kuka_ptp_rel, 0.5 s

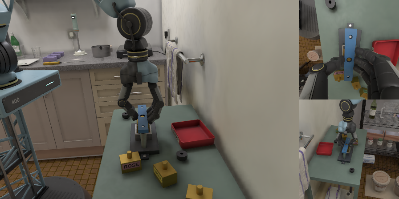R joints 10 27 5 112 -4 41 -18, 655 -62 97, 0 0 -100, 97 25 0, 24, tips 0 -24 175, 30 24 178, 0 24 178, -30 24 178. Torso joints 478. Camera 819 -663 403, -21 90 -38, 98 20 -5

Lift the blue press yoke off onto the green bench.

PTP_REL {A1 0.08, A2 -1.06, A3 0.09, A4 -0.50, A5 0.17, A6 1.57, A7 -0.14}
GRIP(9.3)
